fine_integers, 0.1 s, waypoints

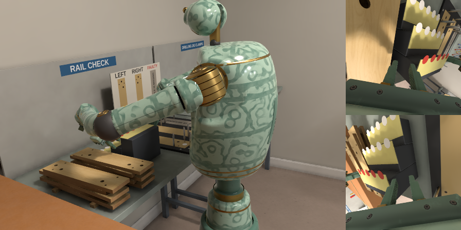R 398 -267 140, 19 58 -79, -25 -75 -62, 28. L 487 -1 141, -20 -58 -79, -25 -75 62, 28. Base. Camera -88 1117 623, 25 -92 -29, -97 -25 -6
39757,-26748,13991,-24502,4037,-1330,2800,48672,-111,14064,24511,-4078,-1447,2800,0,0,0

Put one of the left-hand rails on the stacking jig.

44943,-28110,14065,-23158,3782,-1634,2800,53805,-2095,14111,23173,-3777,-1667,2800,-9,3,0
